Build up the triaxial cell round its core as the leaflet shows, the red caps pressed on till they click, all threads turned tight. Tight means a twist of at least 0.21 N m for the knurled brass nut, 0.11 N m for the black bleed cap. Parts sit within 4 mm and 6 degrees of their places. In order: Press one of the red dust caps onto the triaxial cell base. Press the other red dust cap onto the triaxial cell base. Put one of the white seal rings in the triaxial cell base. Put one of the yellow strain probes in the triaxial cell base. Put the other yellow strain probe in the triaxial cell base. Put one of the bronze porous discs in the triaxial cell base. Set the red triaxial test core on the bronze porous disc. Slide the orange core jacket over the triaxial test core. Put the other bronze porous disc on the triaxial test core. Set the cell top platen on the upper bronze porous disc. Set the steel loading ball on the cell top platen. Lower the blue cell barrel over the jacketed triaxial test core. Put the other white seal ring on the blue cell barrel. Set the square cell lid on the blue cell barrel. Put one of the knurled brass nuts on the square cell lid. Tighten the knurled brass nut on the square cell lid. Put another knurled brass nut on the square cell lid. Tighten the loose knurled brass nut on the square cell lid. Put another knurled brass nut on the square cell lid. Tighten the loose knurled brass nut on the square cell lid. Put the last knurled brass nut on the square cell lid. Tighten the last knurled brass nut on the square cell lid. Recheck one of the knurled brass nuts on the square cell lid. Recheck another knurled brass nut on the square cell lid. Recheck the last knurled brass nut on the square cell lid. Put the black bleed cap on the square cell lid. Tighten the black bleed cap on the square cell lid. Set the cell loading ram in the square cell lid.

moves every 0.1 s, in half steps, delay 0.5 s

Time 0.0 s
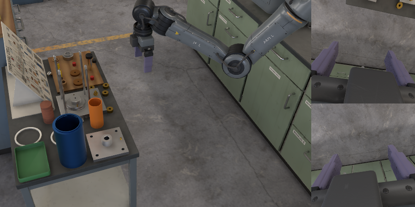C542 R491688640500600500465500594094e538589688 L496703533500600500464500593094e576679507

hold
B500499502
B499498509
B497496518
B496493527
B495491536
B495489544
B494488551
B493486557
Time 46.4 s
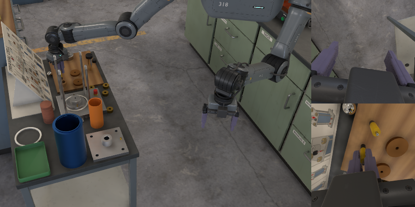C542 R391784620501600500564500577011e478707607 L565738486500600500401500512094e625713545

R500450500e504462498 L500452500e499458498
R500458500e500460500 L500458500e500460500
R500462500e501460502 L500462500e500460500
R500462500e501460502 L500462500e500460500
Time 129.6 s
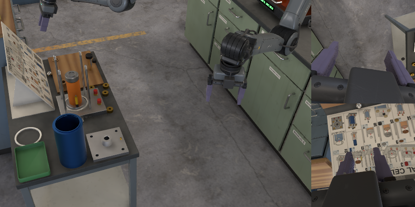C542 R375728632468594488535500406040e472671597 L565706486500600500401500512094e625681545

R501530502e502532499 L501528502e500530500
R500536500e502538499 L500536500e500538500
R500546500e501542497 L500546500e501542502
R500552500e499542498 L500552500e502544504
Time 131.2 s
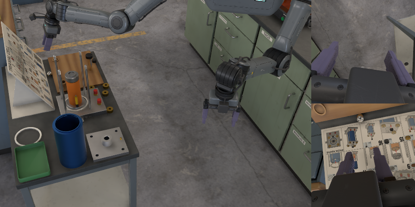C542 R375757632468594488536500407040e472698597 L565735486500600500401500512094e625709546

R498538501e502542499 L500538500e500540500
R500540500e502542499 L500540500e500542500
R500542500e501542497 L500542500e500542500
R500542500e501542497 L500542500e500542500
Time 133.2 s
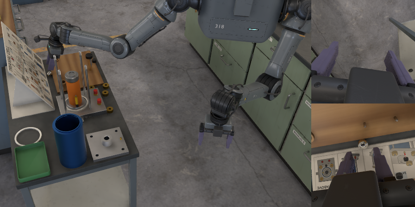C542 R375786632468594488536500407040e472727597 L565762486500600500401500512094e625738545

R495516498
hold
hold
hold
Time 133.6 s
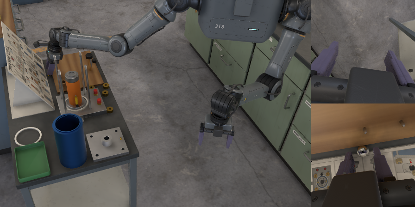C542 R373792631468594488535500406040e470726598 L565762486500600500401500512094e625738545

hold
hold
R500500500500500500490 L500498500
R500494500e500494500 L500492500e500492500
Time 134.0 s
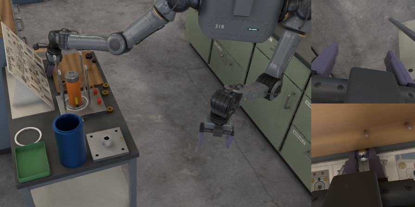C542 R372795630468594488535500406024e469724599 L565762486500600500401500512094e625738545

R500484500e500482500 L500484500e500482500
R498472501e500472500 L500474500e501472502
R498464501e500464500 L500466500e501464502
R500456500e502460499 L498458501e500460500
R500450500e501460497 L498450501e498456496
R500452500e501460497 L500452500e499458498
R500454500e501460497 L499456498e499460498
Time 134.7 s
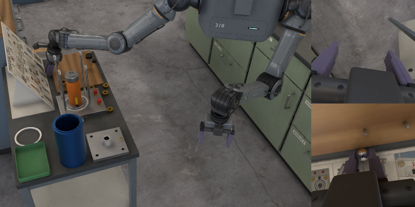C542 R372793630468594488535500406023e469722599 L565760486500600500401500512094e625736545

R500460500e500462500 L500462500e500460500
R500462500e500460500 L500462500e501462502
R500460500e500460500 L500460500e500460500
R500460500e500460500 L500462500e500460500
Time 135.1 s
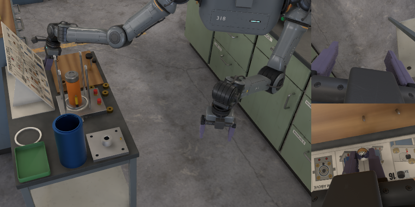C542 R372784630468594488535500406023e469714598 L565750486500600500401500512094e625727545

R500460500e500460500 L500460500e500460500
R500462500e500460500 L500462500e501462502
R500458500e500460500 L500460500e500460500
R500460500e500460500 L500460500e502460499
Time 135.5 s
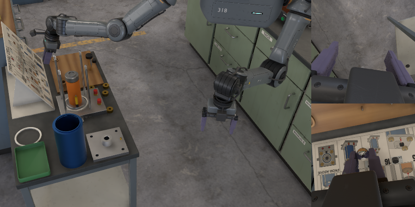C542 R372773630468594488535500406023e469703598 L565740486500600500401500512094e625716545

R500460500e500460500 L500460500e500460500
R500462500e500460500 L500462500e501460502
R498460501e500460500 L500462500e501460502
R498460501e500460500 L500462500e500460500
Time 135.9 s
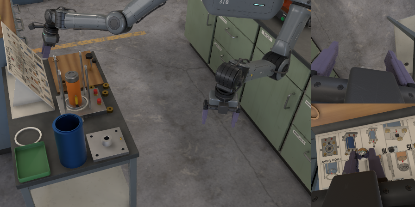C542 R372764630468594488535500406023e469694598 L565731485500600500401500512094e625707545

R500460500e500460500 L500462500e500460500
R500460500e502460499 L500460500e500460500
R500460500e500460500 L500460500e500460500
R500460500e500460500 L500460500e500460500
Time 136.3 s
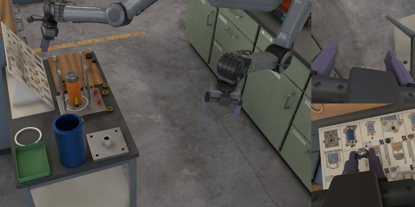C542 R372755630468594488535500406023e469685598 L565722485500600500401500512094e625698545

R500460500e500460500 L500460500e500460500
R500462500e500460500 L500462500e501460502
R500468500e500458500 L500468500e502462504
R500478500e499464503 L498478501e502468504
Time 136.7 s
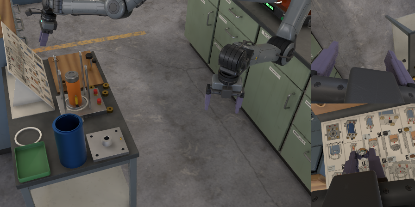C542 R372746630468594488535500406023e469676598 L565713485500600500401500512094e625689545

R500488500e501480502 L498488501e501482502
hold
L502498499
hold
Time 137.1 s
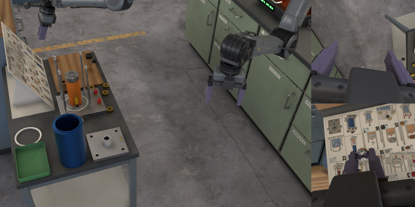C542 R372738630468594488535500406023e469667599 L565705485500600500401500512094e625680545

hold
hold
R515500485
R533502466500498500500
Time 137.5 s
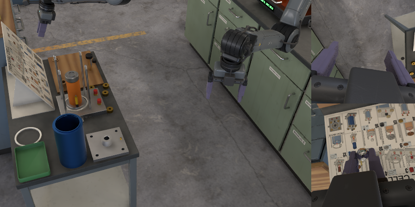C542 R372736630468594488535500406023e469665599 L565703486500600500401500512094e625678545

R554506444500496500500
R564506431500494500500
R568508425500494500500
R568508425500492500500
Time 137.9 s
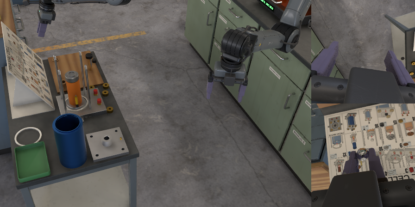C542 R373736629468594488535500406023e470666597 L565703486500600500401500512094e625678545

R565508424499492498500
R564508420499492498500
R560508418500492500500
R555508415500492500500
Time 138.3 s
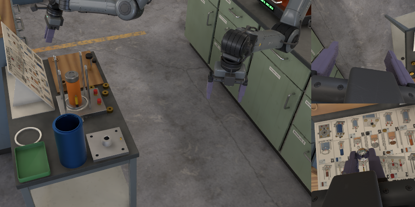C542 R385737617468594487538501408023e481675588 L565703485500600500401500512094e625678545

R551508415499492498500e566514476
R548506414499492498500
R541506417500494500500
R532506423500494500500
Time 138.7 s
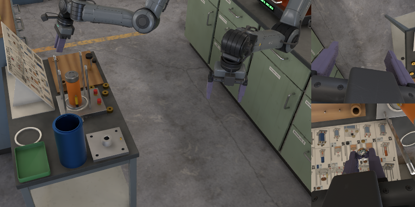C542 R401739598469594485544501410023e502683575 L565703485500600500401500512094e625678545

R523504442
R515502463
R507502482
hold
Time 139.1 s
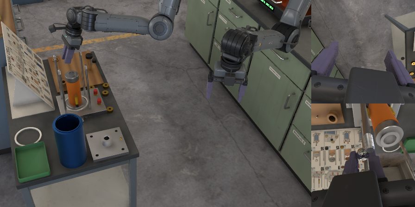C542 R412740579470594484549501413023e515685570 L565703485500600500401500512094e625678545

hold
hold
R500510500
R500520500498500501500
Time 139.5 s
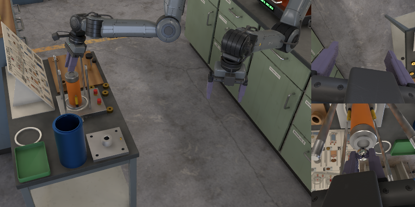C542 R416741570470594483550501414023e519685568 L565703485500600500401500512094e625678545

R502522499
R502518499
R500510500
hold
hold
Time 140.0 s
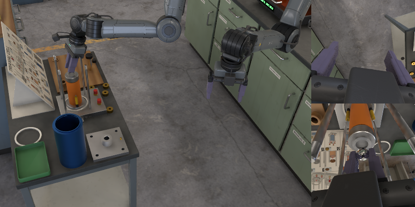C542 R416743570470594483550500414023e519685566 L565703485500600500401500512094e625678545

hold
R501500502500500500510
hold
R500500500
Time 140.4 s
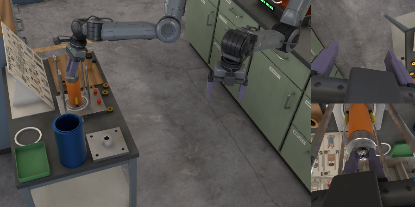C542 R416746570470594482550500414023e519684565 L565703485500600500401500512094e625678545

hold
R498488496
R496464491
R491454478503486497507
R485462459507466491500
R483476451510450487511
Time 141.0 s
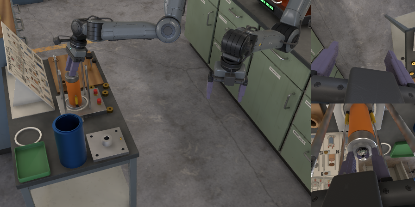C542 R416746570470594482550500414033e519684565 L565703485500600500401500512094e625678545

R485484450513440486500
R487490454516436487500
R486492458519434488500
R484490457519434489500
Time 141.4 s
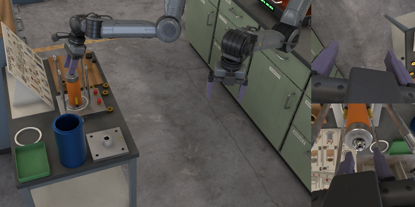C542 R415739566473595482557500418040e516686572 L565703485500600500401500512094e625678545

R483488455518436492500
R483488460515446496503
R485492465513460499500
R490494476506476499500
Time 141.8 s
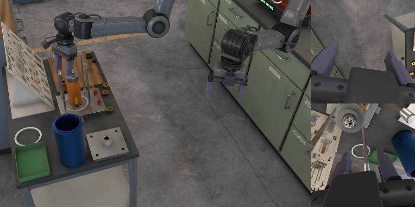C542 R412735556491598485587501451051e502684579 L565703485500600500401500512094e625678545

R495496489502490499500
hold
hold
hold
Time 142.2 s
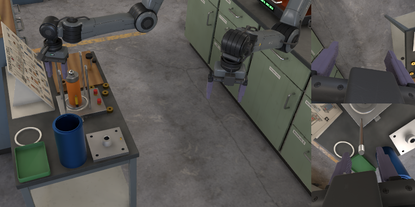C542 R408733547500600498600500494051e491679579 L565703485500600500401500512094e625678545

hold
B503502500
B512506500
B524512500
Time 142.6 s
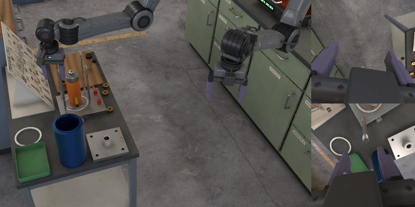C542 R407732544500600500600500502054e490679578 L565703485500600500401500512094e625678545

B535519500
B544524500
B550527500
B553528501
B552527501
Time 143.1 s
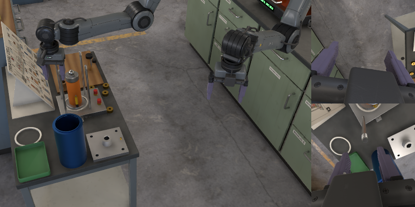C542 R408732543500600500600500501054e491679576 L566703484500600501401500512094e626678543

B547525500
B540521500
B530516500
B519510500
